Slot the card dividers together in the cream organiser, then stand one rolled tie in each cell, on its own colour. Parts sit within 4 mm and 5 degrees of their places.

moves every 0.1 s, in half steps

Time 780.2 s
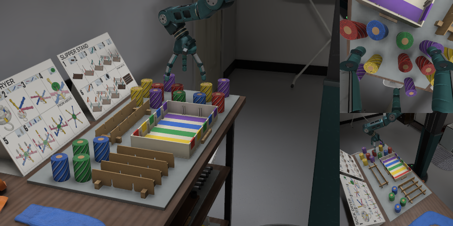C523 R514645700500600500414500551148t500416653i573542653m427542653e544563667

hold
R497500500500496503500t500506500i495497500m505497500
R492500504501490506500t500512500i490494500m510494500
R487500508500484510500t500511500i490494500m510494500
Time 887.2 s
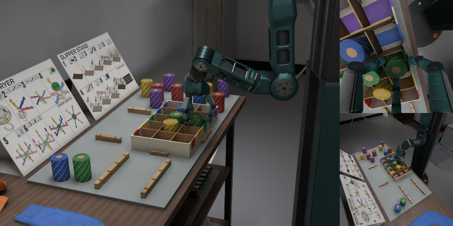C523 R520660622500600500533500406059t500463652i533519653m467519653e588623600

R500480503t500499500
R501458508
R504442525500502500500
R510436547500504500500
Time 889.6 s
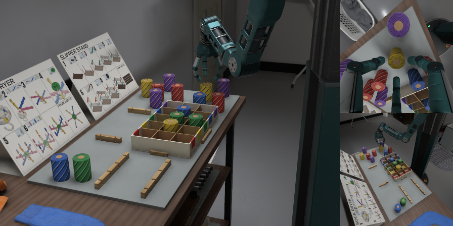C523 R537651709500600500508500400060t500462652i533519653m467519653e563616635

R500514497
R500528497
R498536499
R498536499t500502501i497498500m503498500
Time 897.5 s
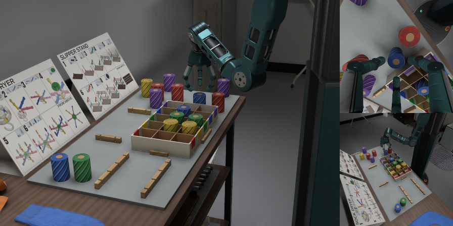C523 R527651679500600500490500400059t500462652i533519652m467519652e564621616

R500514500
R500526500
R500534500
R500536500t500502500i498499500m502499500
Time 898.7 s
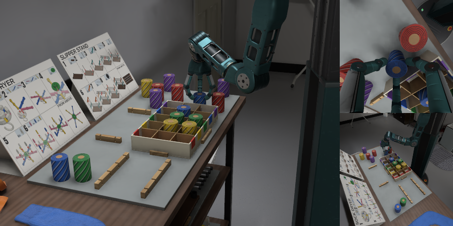C523 R527660679500600500490500400047t500468652i528516652m473516652e566622614

R500442493t500510497i487493495m513493495
R500426483500498500500t500509497
R498428462500494500500
R498442439498492499500
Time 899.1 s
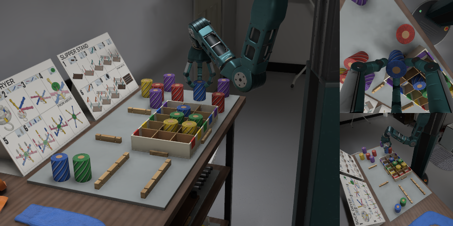C523 R527645675500600501492501400044t500470651i526515651m474515652e564622615

R499466420498490499500
R497488409500490500500
R498504404500490500500
R498512404498488499500
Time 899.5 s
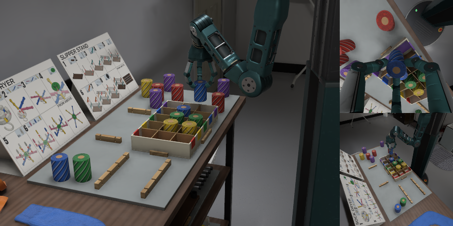C523 R527641656500600501500501400043t500470651i525514651m474515652e569623607

R498514414497488500500
R499514427497492500500
R499510447497494500500
R499506464
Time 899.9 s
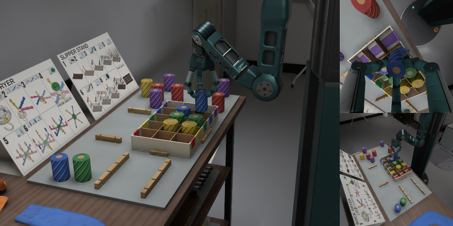C523 R526644640500600501507501400042t500470651i524514651m474515652e578624601

R499502482500498500500i491496497m512493495
hold
hold
hold
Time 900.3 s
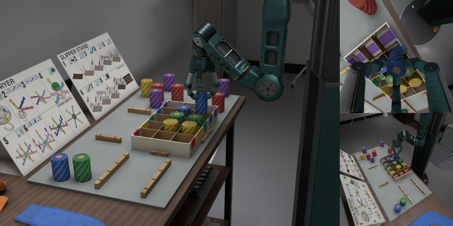C523 R526644638500600501507501400041t500470651i524514651m475514651e579624601

R500522500t500505499i494497498m508495497
R500544500t500503499i496498499m506496498
R501558498t500502499i497499499m504497498
R500560500t500501500i498500500m503498499
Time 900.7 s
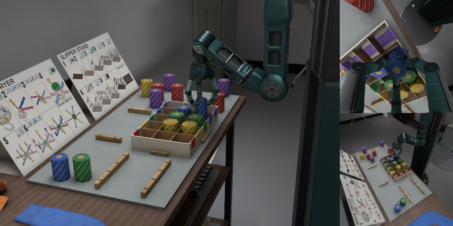C523 R526652638500600500508500400042t500470651i525514651m475514651e583624599

R500548500i498500500m502498500
R500530500t500501500i499500500m502498500
R498514499t500501500m501499500
Rt500500499i500500499m500500499
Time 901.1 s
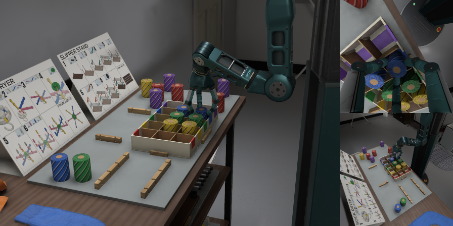C523 R526660638500600500507500400044t500469652i526515652m474515652e586623598

Rt500499499i501500499m499500499
Rt500498500i501501500m499501500
Rt500497500i502501500m498501500
Rt500496500i503502500m497502500
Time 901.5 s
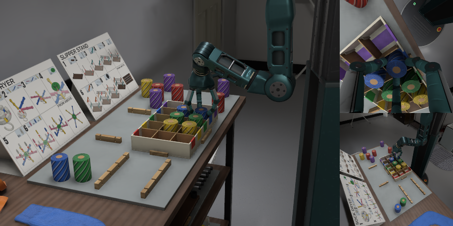C523 R526660638500600501507501400048t500467652i527516652m473516652e586623598

Rt500498500
Ri502501500m498501500
Rt500499501i503502501m497501501
Rt500498501
Rm497501501
hold
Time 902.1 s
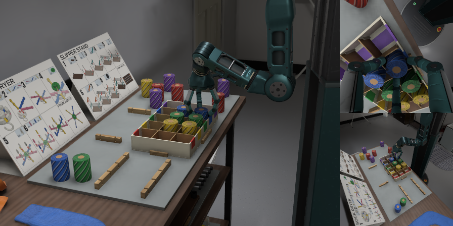C523 R526660638500600501507501400058t500463652i532518652m468519653e586623598

Rt500499500i501501500
hold
R502496501
R500480503
R504458508
R513442527
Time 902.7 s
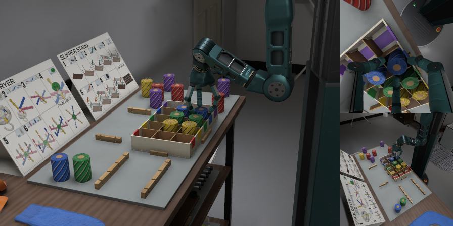C523 R526655638500600501508501400059t500462652i533519652m468519653e585623598

R523438549498500499500
R536458573
R543482591
R547504599
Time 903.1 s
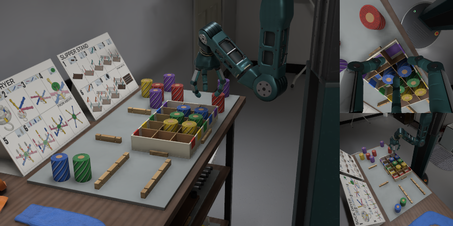C523 R532646650500600500508500400059t500462652i533519652m468519653e578624600

R547518599
R544522592
R540520584
R530516564
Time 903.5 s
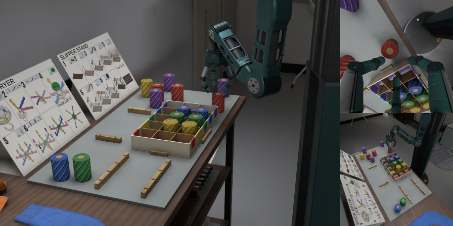C523 R543650673500600499508499400059t500462652i533519652m468519653e574624606

R519512541
R510506520
hold
hold
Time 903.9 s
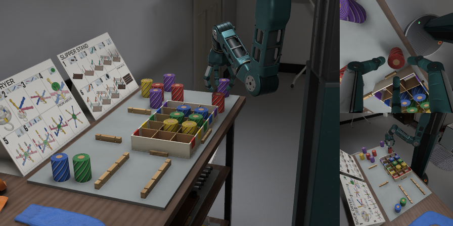C523 R546651679500600500508500400059t500462652i533519652m468519653e574623609

hold
hold
R497514500
R497528500
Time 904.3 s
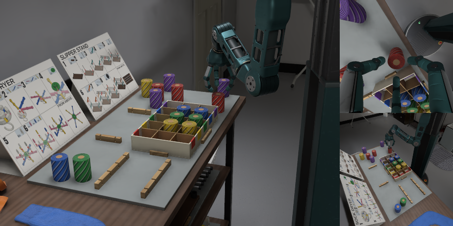C523 R546653679500600500508500400059t500462652i533519652m468519653e574623608

R500536500
R501536498t500503500i498499500m503498500
R501528498t500508500i493496500m505497500
R500518500t500505500i492495500
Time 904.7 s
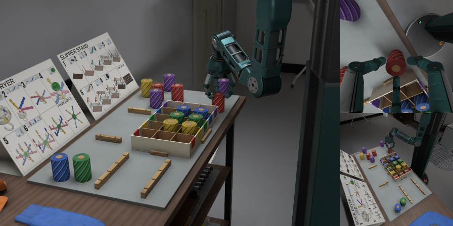C523 R546660679500600500508500400054t500465652i531518652m470517653e575624605

R500510500t500505500i496498500m505497500
Rt500501500m502499500
Rt500504499i495497498m506497498
R498498499t500509497i489494496m511494496
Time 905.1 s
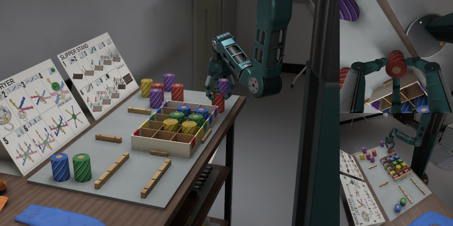C523 R546661679500600500508500400047t500468652i527516652m473516652e575624605

R498482499t500512496i486492494m514492494
R495458496500498500500i486492495
R485432484500492500500
R469418468500488500500
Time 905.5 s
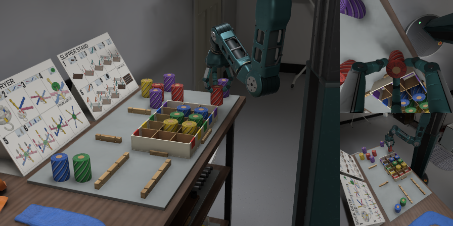C523 R543650676500600500511500401043t500470652i526515652m473515652e574624607

R455426447500482500500i488493496
R444442431498478499500t500509497
R439462418498474499500
R439478411499472502500
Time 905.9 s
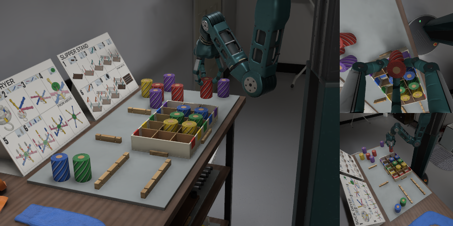C523 R531639661500600501528501404042t500471652i525514652m473515652e571623608

R443486406497472500500
R446488401497472500500
R450490399499472502500
R453490399499472502500
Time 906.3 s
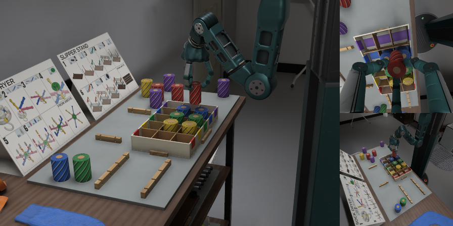C523 R521636642500600501545501411041t500471652i524514651m474515652e572624604

R460490396497470500500
R464490394498470499500
R468490392498472499500
R472492393497472500500
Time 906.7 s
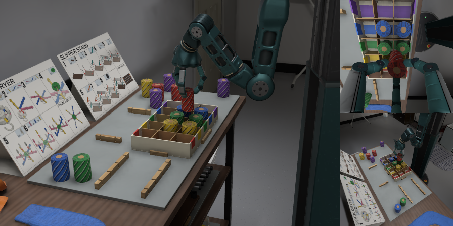C523 R512634617500600501566500425040t500472651i524514651m474515651e570623602

R476498391497472500500
R480508391497472500500
R485528405499474502500
R490544423499480502500
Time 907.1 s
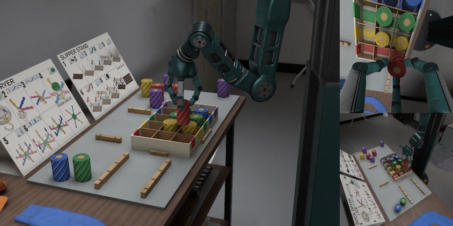C523 R508637595500600501579501439040t500472651i524514651m475515651e569623599

R495548452498488499500
R498540479
R501524496
R500508500
